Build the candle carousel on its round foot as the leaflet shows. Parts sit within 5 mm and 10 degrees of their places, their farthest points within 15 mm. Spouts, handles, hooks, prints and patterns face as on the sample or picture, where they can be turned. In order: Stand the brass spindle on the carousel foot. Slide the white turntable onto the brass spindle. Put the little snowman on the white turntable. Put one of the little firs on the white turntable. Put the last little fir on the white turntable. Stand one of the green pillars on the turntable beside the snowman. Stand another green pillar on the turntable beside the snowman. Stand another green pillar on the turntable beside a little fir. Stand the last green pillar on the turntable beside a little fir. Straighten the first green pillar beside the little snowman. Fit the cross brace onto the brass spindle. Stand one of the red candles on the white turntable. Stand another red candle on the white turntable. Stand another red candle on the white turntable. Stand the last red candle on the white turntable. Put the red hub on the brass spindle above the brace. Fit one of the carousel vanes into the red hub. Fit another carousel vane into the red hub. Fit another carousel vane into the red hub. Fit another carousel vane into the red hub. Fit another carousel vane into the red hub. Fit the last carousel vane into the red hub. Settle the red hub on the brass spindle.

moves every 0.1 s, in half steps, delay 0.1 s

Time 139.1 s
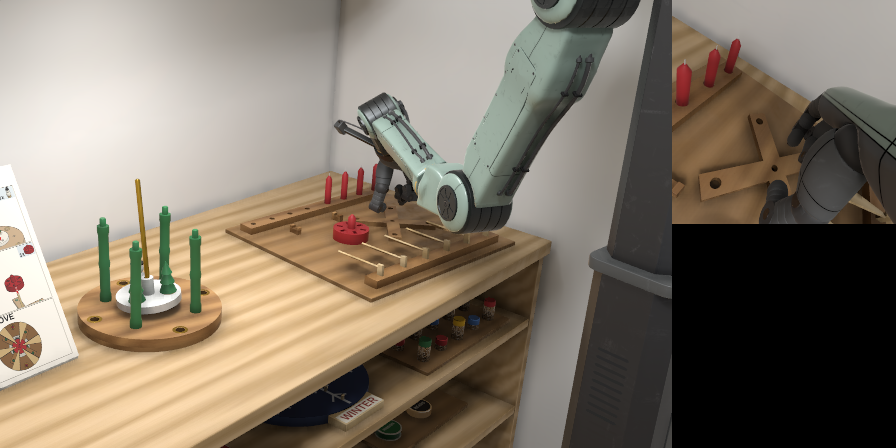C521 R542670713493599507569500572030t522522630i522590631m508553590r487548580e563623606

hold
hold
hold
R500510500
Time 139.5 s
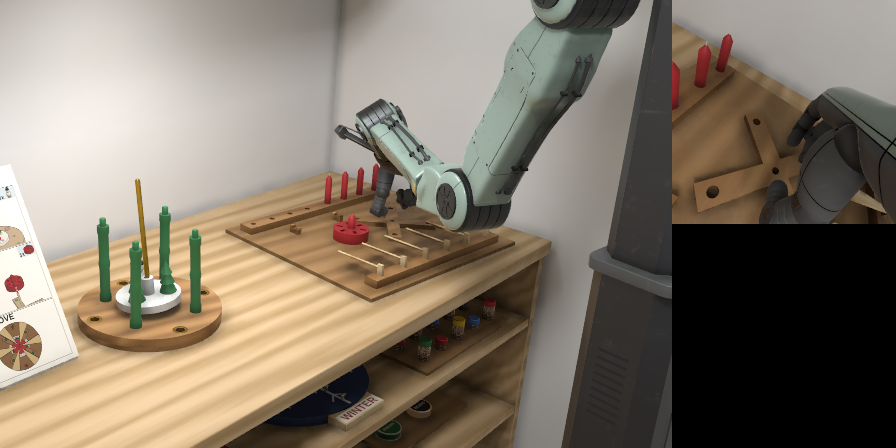C521 R542671714494599509570498571030t522522630i522590631m508553590r487548580e563623606

R500520500
R500524500
R500526500
R501524499
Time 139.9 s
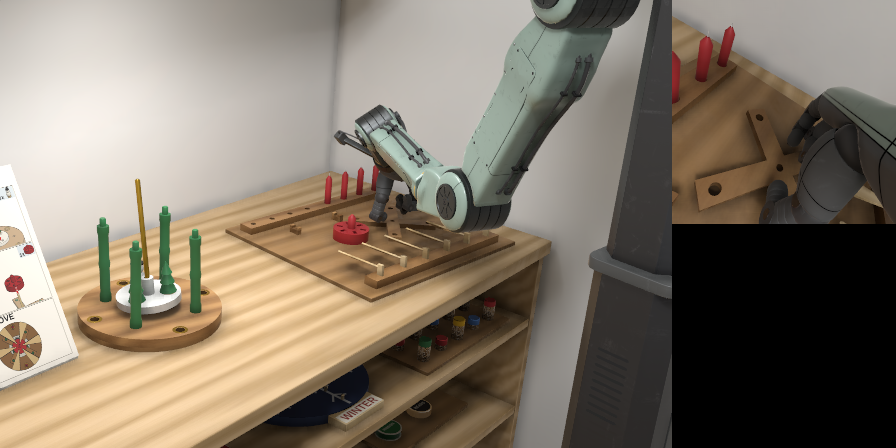C521 R542675714494599509570498571030t522522630i522590631m508553590r487548580e563623606

R501518499
R500510500
R500506500
hold
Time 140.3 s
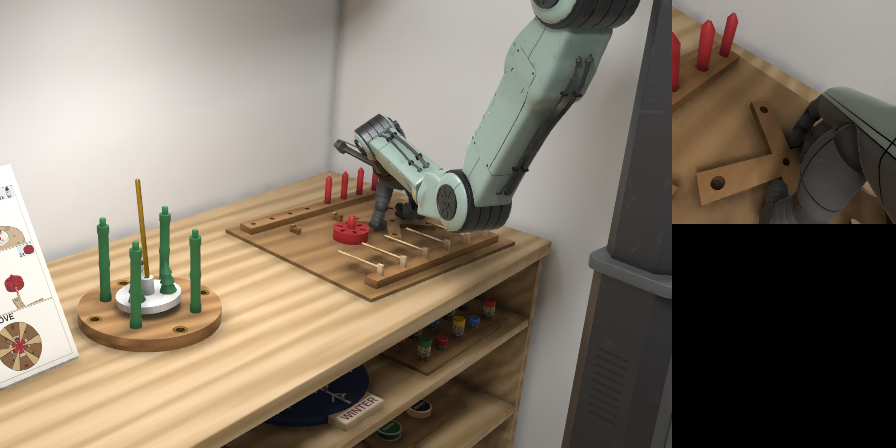C521 R543678714494599509570498571030t521522629i522590631m508553590r487548580e563623605

hold
Rt501503499i501497499
Rt501504499i501495499
hold
Rt500501500i499500500
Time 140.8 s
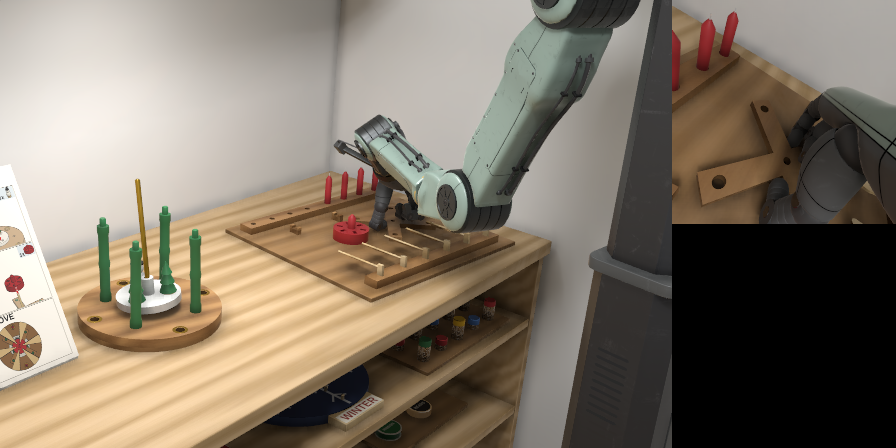C521 R543679714494599509570498571026t522525628i522587630m508553590r487548580e563623605

Rt500502500i500498499m500500499r500500499
Rt500505500i500496499m500499496r500500496
Rt500506499i501493498
Rm500500496r500500496
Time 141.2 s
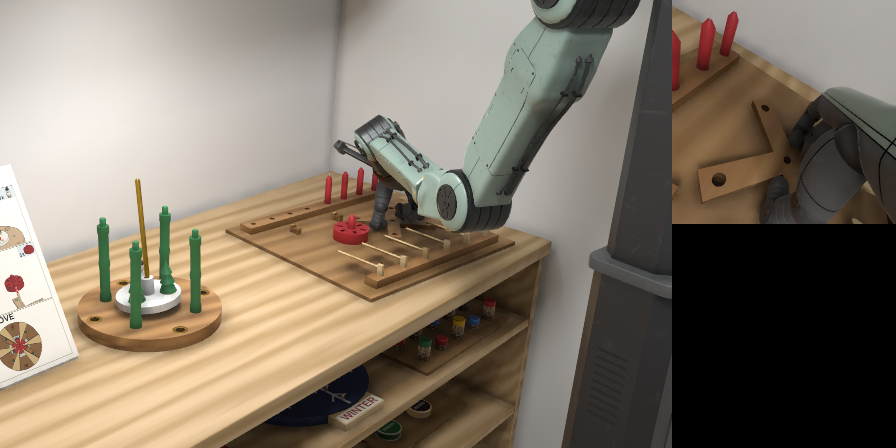C521 R543679714494599509570498571024t522526628i522587630m508552587r487549577e563623605

Rt500507499m500500496r500500497
Rm500500496r500500497
Rm500500496r500501497
Ri501493498m501500496r500501497
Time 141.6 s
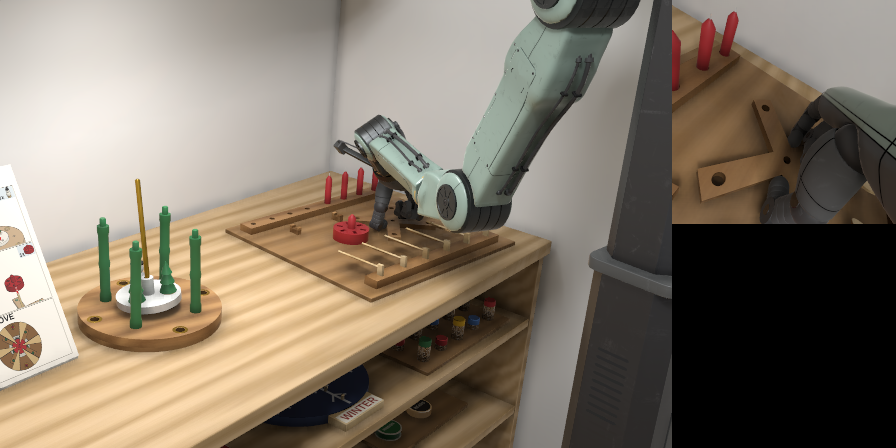C521 R542679714493599509570498571024t522526628i522586630m508552582r487549573e563623605

hold
Rm500500497r500501497
R500500500
R500496500m500501498r500501498
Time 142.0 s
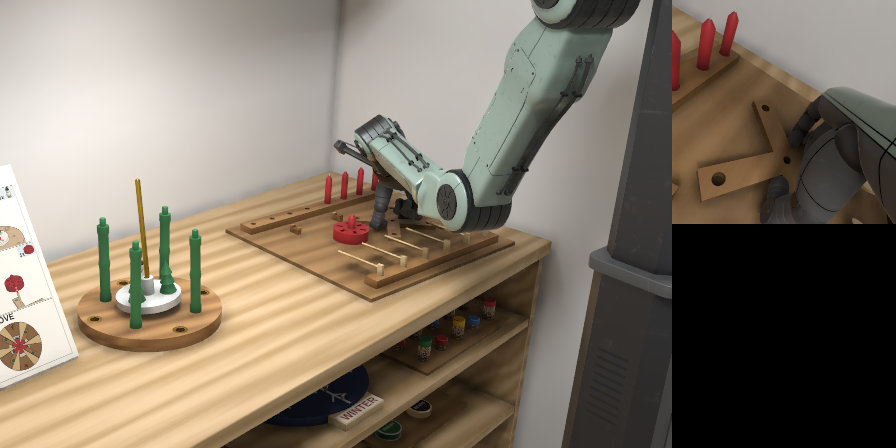C521 R542679714493599509570498571024t522526629i522586630m508552578r487550570e563623605

R500490500
R500484500m500502498r500501499
R500480500
R500478500
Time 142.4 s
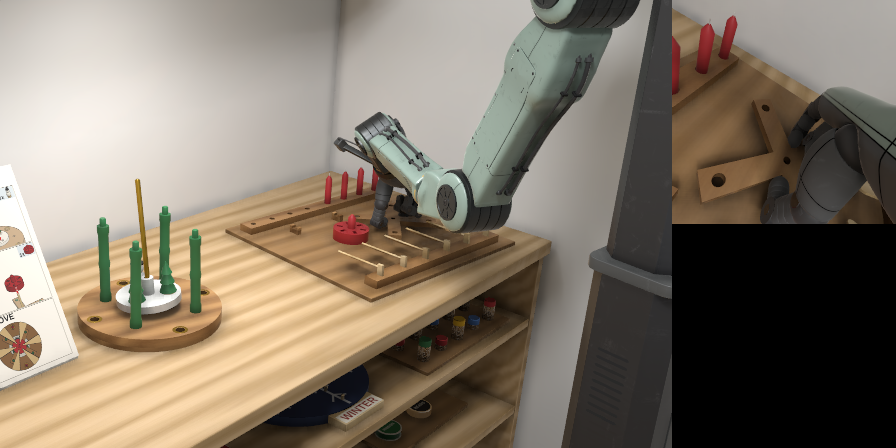C521 R543676714494599509570498571025t522526629i522586630m508554576r487551568e563623605

R500482500
hold
hold
hold
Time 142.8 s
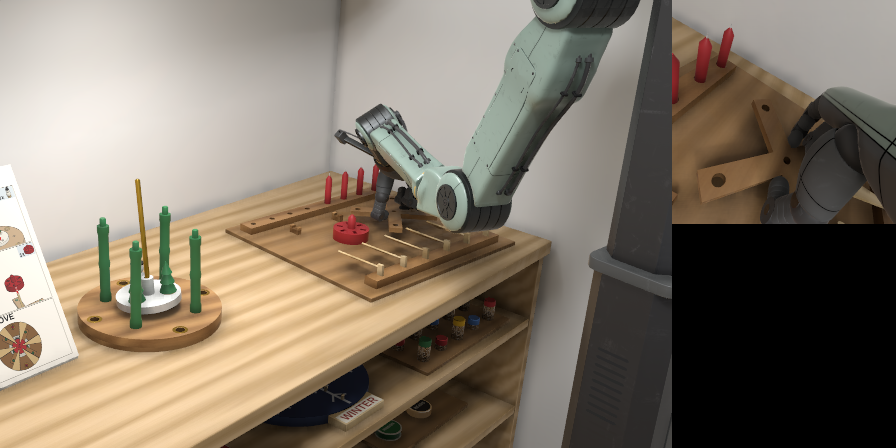C521 R543673714494599509570498571025t522526629i522586630m508554575r487551568e563623605

R489484498500494500500
R474466490500486500500
R450450468500476500500
R430442449500466500500
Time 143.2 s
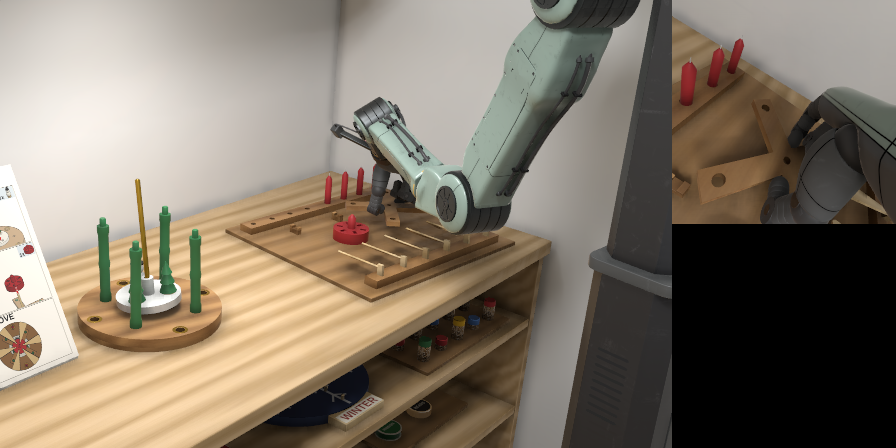C521 R537667710493599508562498578025t522526629i522586630m508554575r487551568e563624603

R419438434500462500500
R414440425500462500500
R414442419500464500500
R414446416499466501500
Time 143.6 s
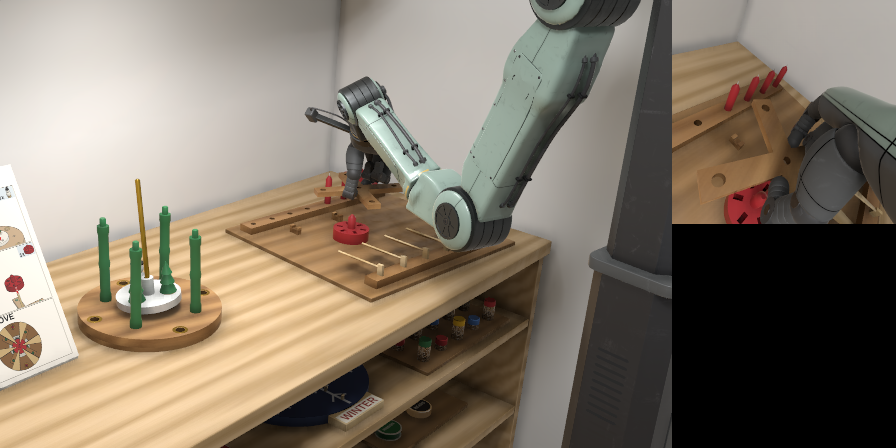C521 R518653694491599507538497593025t522526629i522586630m508554575r487551568e561627594

R414450413499466501500
R414452411499468501500
R416458408499470501500
R416460408499470501500
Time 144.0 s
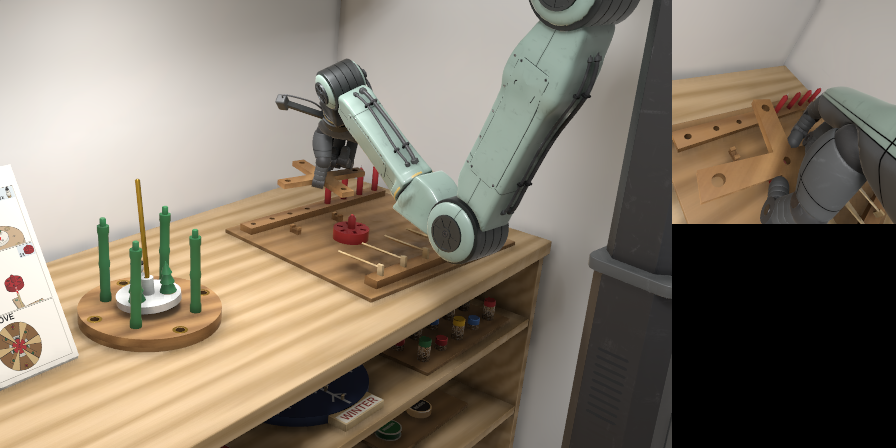C521 R499643674490599505514496599025t522526629i522586630m508554575r487551568e558629587

R418460406499470501500
R416462405499472501500
R416464405497472500500
R416464402497472500500
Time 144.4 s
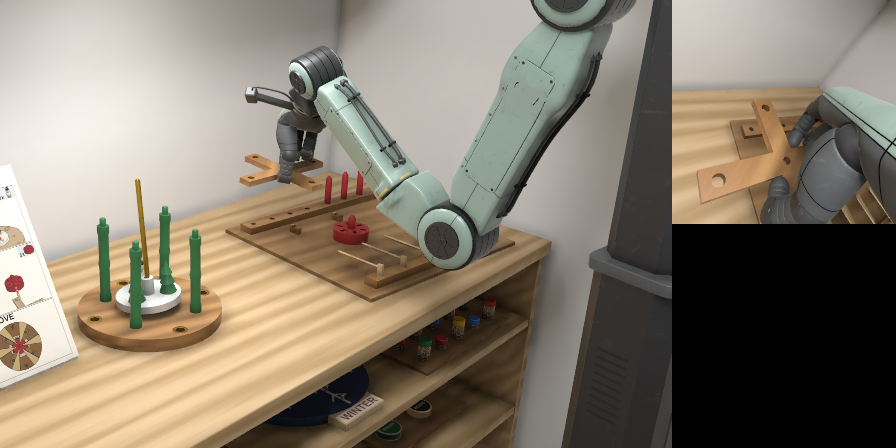C521 R481634653489599503493496600025t522526629i522586630m508554575r487551568e553628582

R416466402499472501500
R416466402499472501500
R419466402497472500500
R419468402497472500500
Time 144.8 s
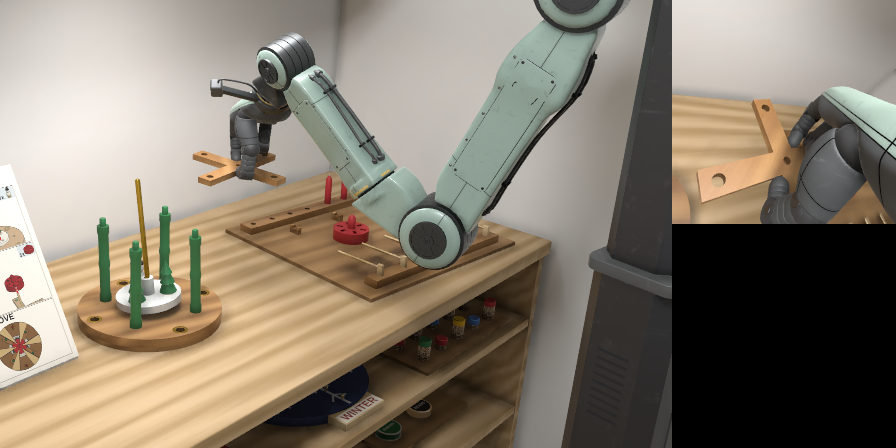C521 R463627631489599501472496596025t522526629i522586630m508554575r487551568e544626578

R416468402497470500500
R418468403497468500500
R427472411497466500500
R440478426497466500500
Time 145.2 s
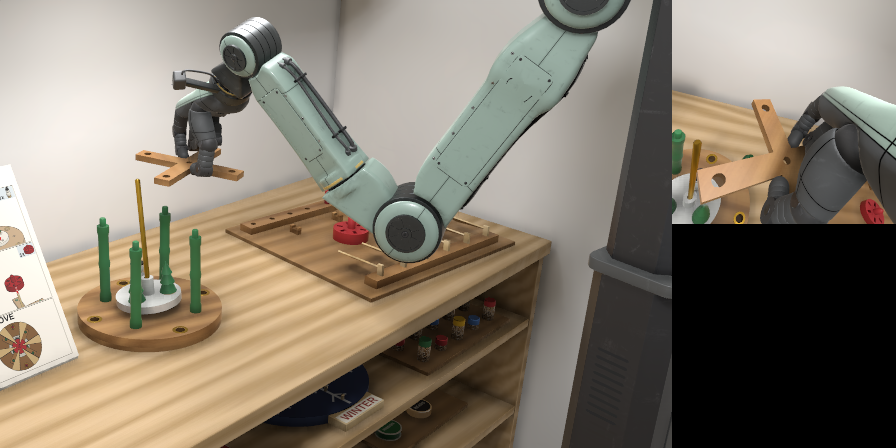C521 R446620610490599497450497586025t522526629i522586630m508554575r487551568e534621574

R461492454497474497500
R479504478497484497500
R493506493497492500500t501507498i501494499
hold
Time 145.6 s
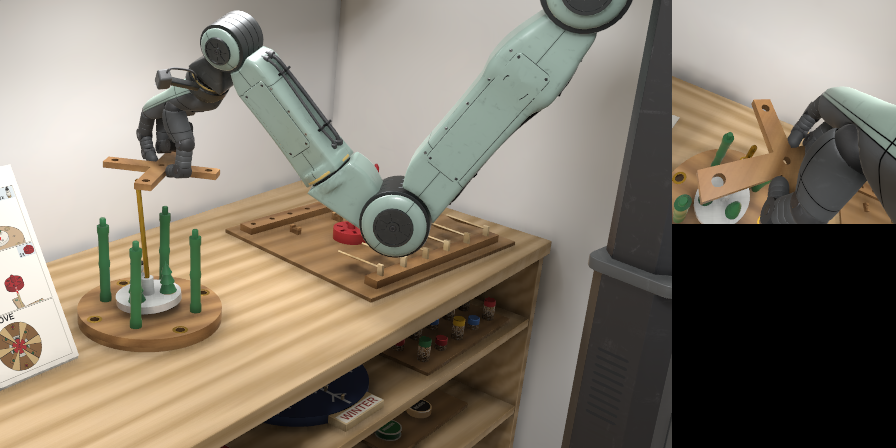C521 R440620603492600495438499578025t522526629i522586630m508554575r487551568e531620573

hold
R500500500
R497500500
R487502494
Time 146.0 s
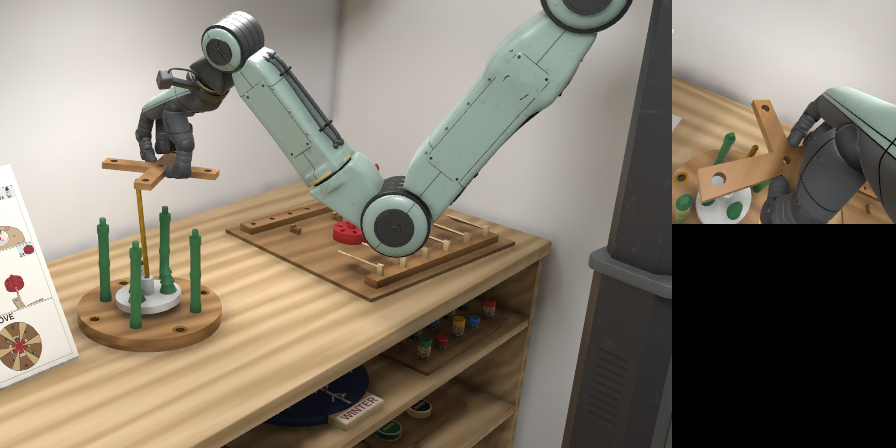C521 R440620603492599494438499578025t522526629i522586631m508554575r487551568e531620573

R475502486500498500500
R467502480
R464504480501500501500
R477510487
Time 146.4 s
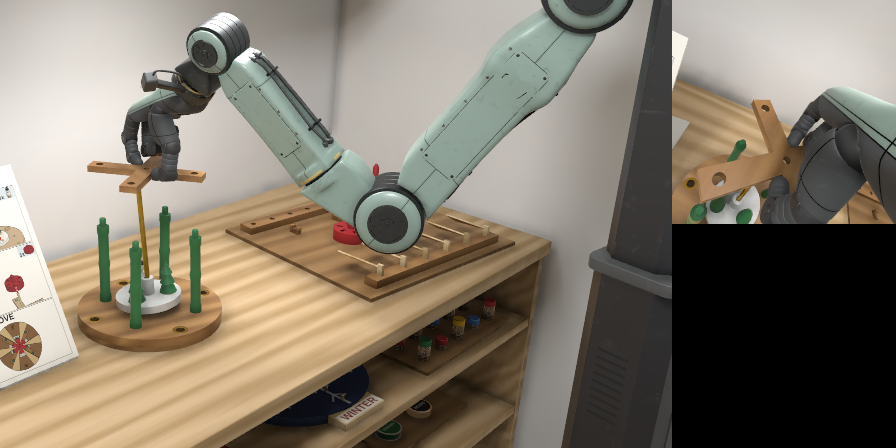C521 R433621599492600495437499578025t522526629i522586631m508554575r487551568e527618571

R491516495
R500518500
R501518501
hold
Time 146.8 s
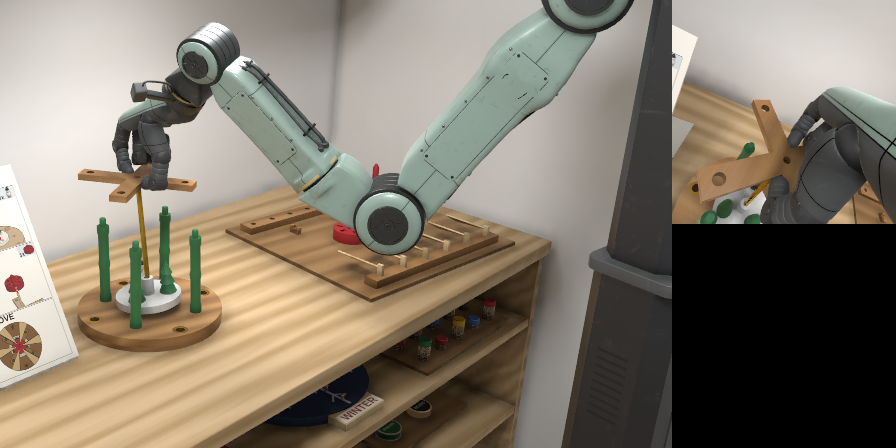C521 R432624599491599495437499578025t522526629i522586631m508554575r487551568e528619571

hold
R500500500
hold
R503500500
R508510500
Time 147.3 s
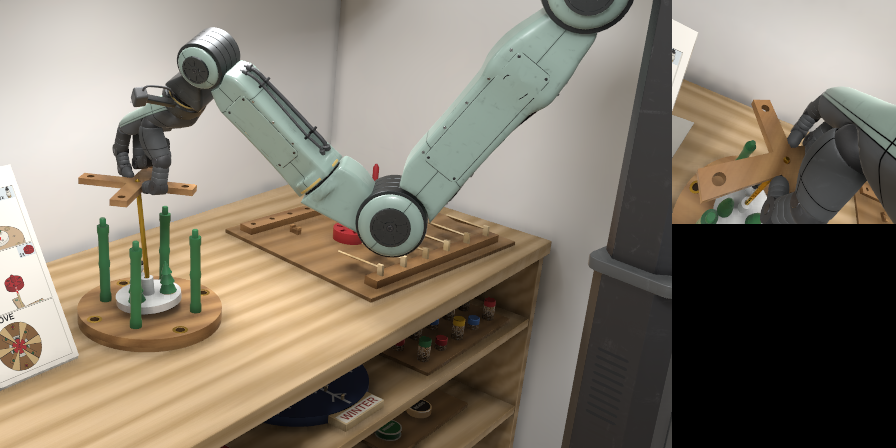C521 R432625599491599495437499578025t522526629i522586631m508554575r487551568e529619571

R517526499
R521540500
R521550500
R513546501
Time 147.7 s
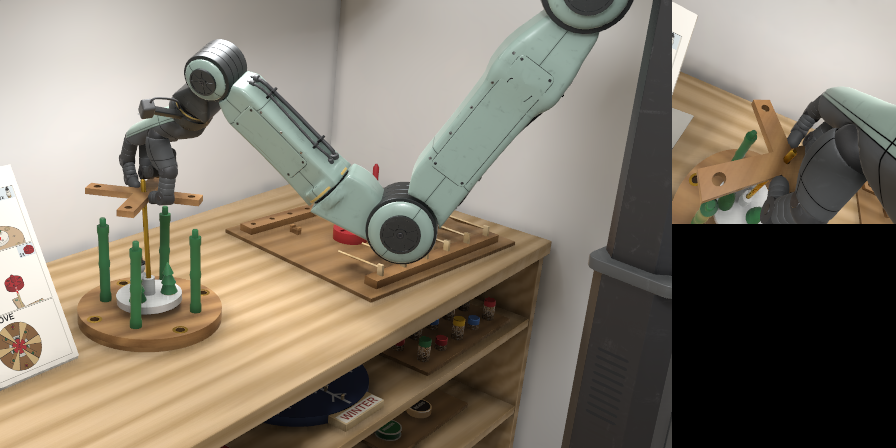C521 R436632599491599495437499578025t522526629i522586631m508554575r487551568e536623570

R504536498
R501520499
hold
hold
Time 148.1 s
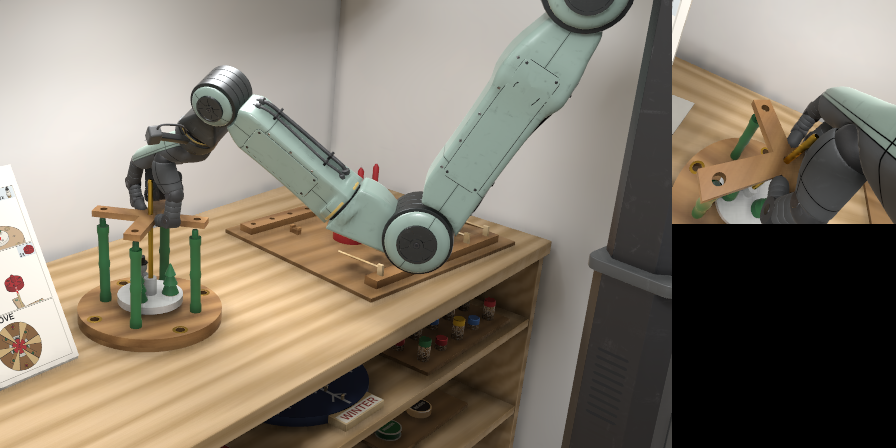C521 R437638598491599495437499578025t522526629i522586631m508554575r487551568e539624570

hold
hold
R500498503497500500500
R502498504494500500500
R502498504492500500500
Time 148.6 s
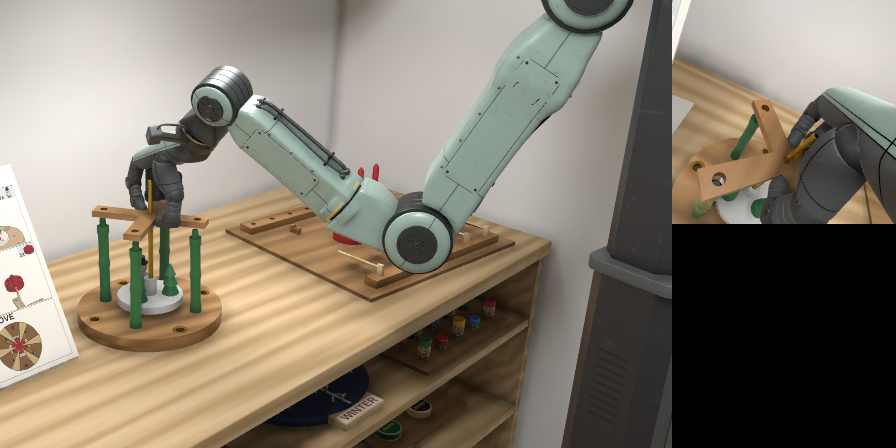C521 R437638599491599493438500578025t522526629i522586631m508554575r487551568e538624570

R502498504492500500500
R502498504
hold
R500502500
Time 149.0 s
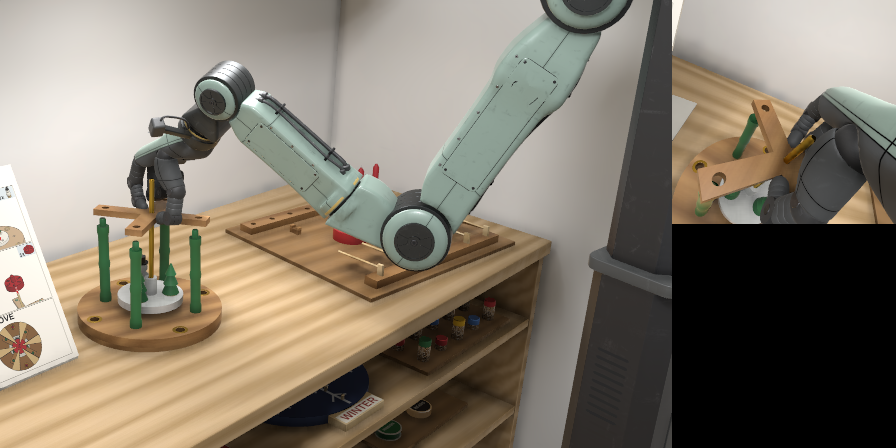C521 R438638599491599489437503578025t522526629i522586631m508554575r487551568e538624571

R500504500
R500506500
R500506500
R500504500
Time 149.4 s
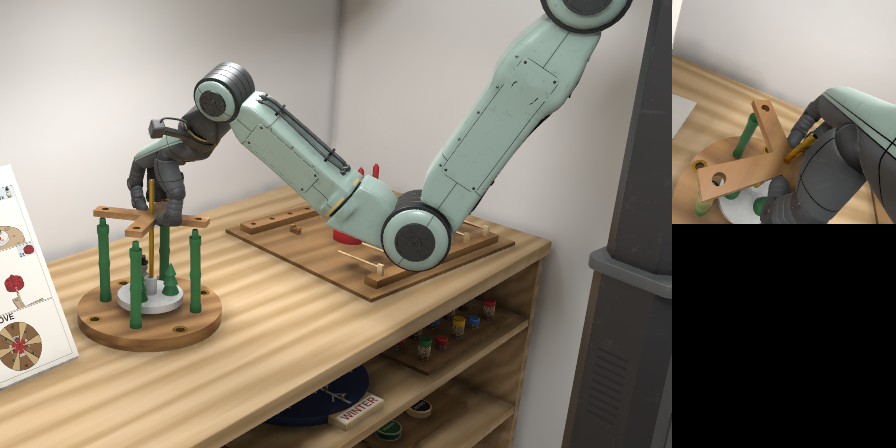C521 R437639599491599489438503578025t522526629i522586631m508554575r487551568e538624571

hold
hold
R500500497499502501500
R497500494497504503500
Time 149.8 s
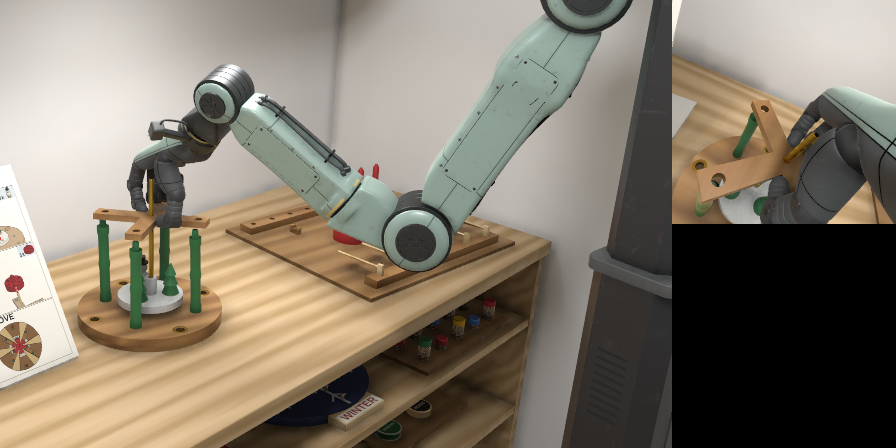C521 R437639599491599489438503578025t522526629i522586631m508554575r487551568e539624571

R497502494499504501500
R497502494499504501500
hold
hold
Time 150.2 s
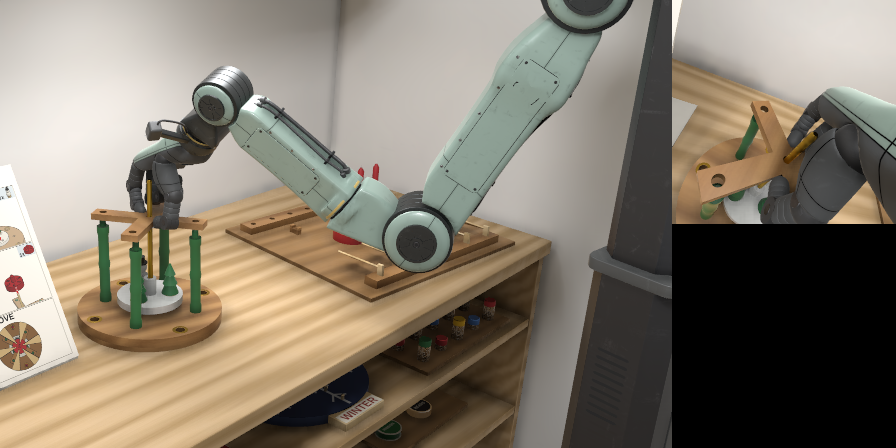C521 R437639598489599488440503580025t522526629i522586631m508554575r487551568e539624570

R500502500
R500506500
R500508500
R500508500
R500504500497500500500
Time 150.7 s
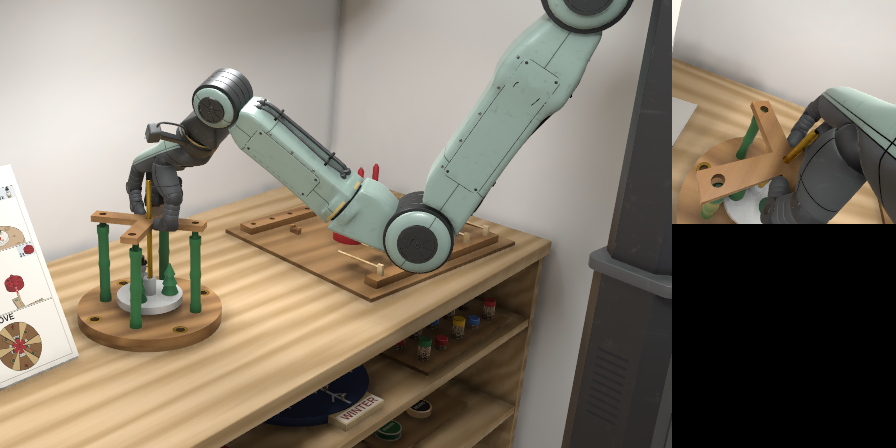C521 R437640598489599488440503580025t522526629i522586631m508554575r487551568e539624570

hold
hold
R503500500500498500500
R504498501501494499500
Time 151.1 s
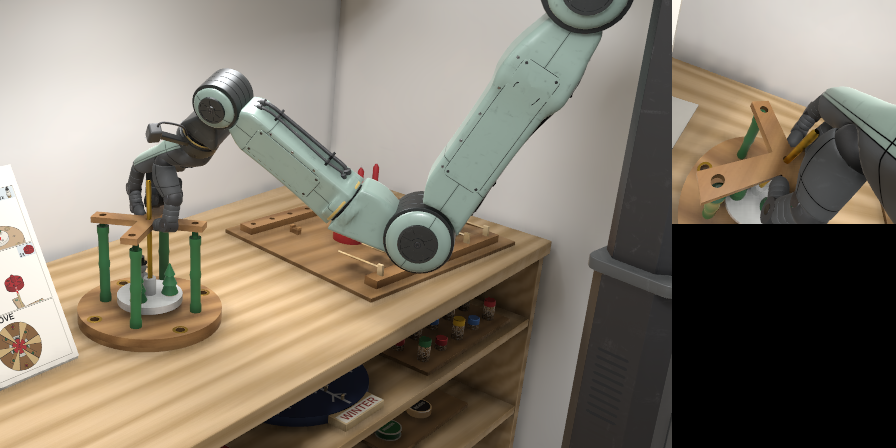C521 R437640598489599488440503580025t522526629i522586631m508554575r487551568e539625571

R504500501501496496500
R501502501501500496500
R500502500503500494500
R500504500503500494500
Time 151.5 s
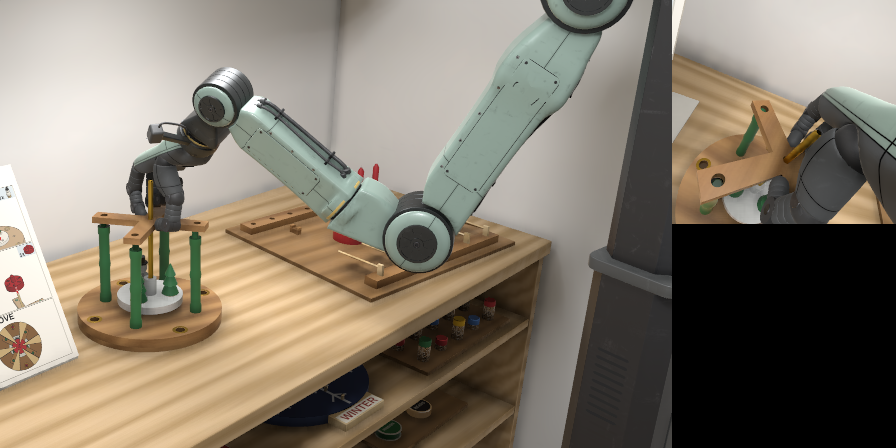C521 R437640598492599489438504579025t522526629i523586631m508554575r487551568e538624571

R499504499503500497500
hold
R500502500
hold
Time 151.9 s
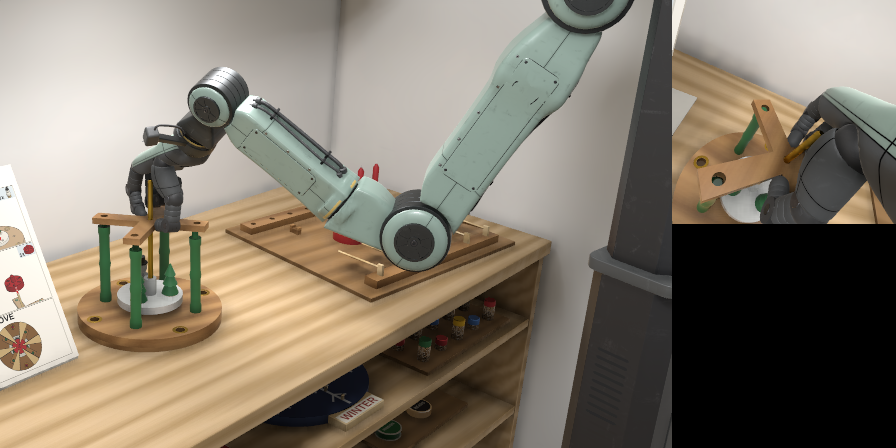C521 R437640598494599490438504578025t522526628i522586631m508554575r487551568e538624570

hold
R501500501500498500500
R501496501
R500498500501500499500
R499500501504500496500
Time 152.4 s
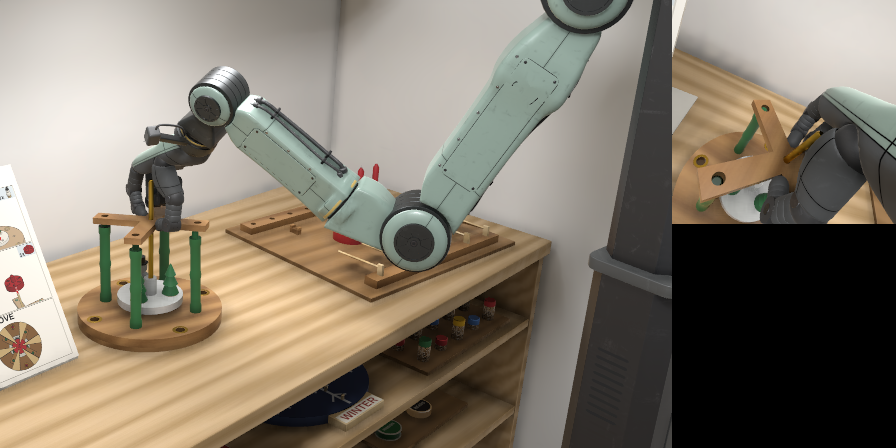C521 R438640598495599491438504578025t522526629i522586631m508554575r487551568e537624570

R500502500505500494500
R499502499504500496500
hold
R500502500
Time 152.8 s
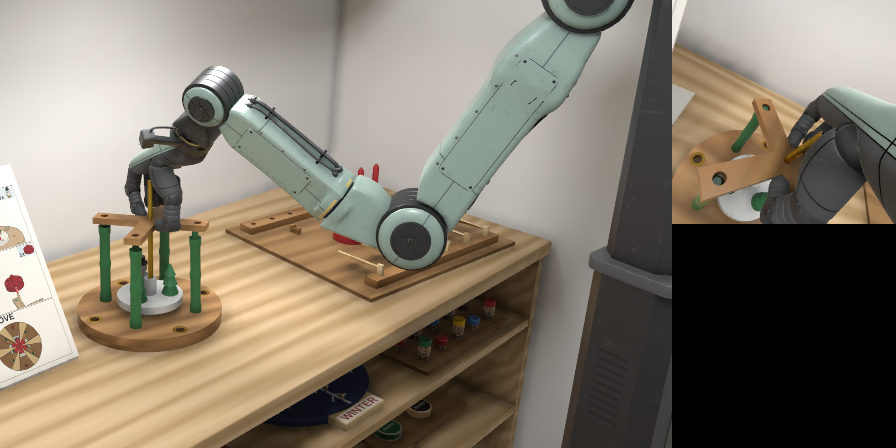C521 R437640598497600493438504578025t522526629i522586631m508554575r487551568e536623570

hold
hold
R498502496504498496500
R495500493505498494500
R495500493503500500500
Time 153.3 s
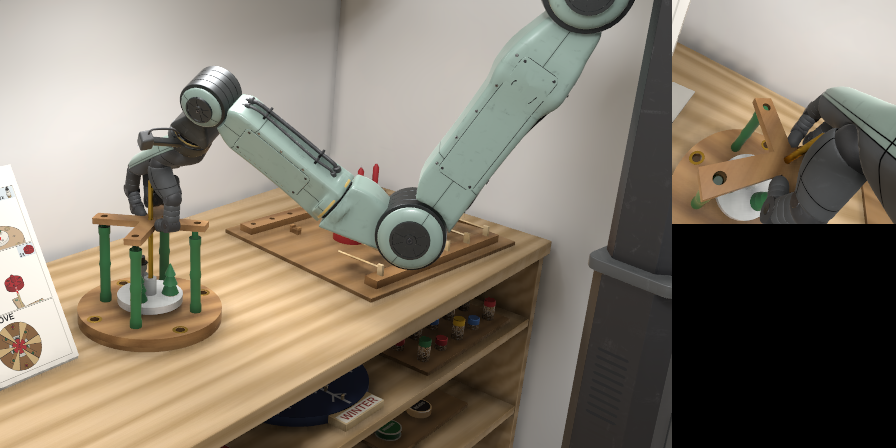C521 R437640598500600496437503578025t522526629i522586631m508554575r487551568e535623569

R497502497502500504500
R500502500502500507500
R501502499500500508500
hold
